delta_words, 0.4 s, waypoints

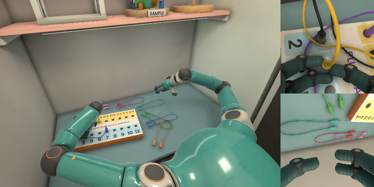R 108 524 846, -53 72 44, -80 -26 -54, 22, tips 0 -20 129, 12 19 131, -12 19 131. L -359 658 607, -49 87 7, -1 -9 100, 0, tips 0 11 130, 12 -13 132, -12 1 126. Base. Camera 716, -2 54 84, 100 4 0

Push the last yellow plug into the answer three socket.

R right 0 close 1t500501499i500500500m500500500 L down 16 tipnear 1t500484488i500519490m500503497 B500500500
